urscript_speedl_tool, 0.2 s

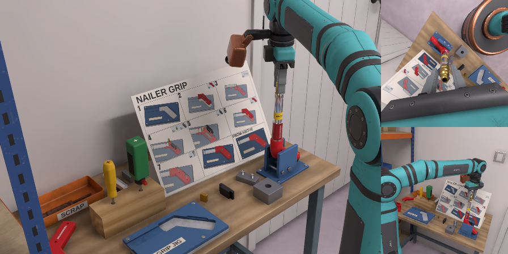R 219 562 1208, 0 100 0, 5 0 -100, 32. Base. Camera 1615, -2 49 87, 100 4 0

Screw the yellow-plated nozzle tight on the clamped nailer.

speedl(in_tool([-0.002, -0.001, 0.000, 0.02, 0.01, -1.98]), a=5)
rq_move(180)
set_base([0.000, 0.000, 0.00])
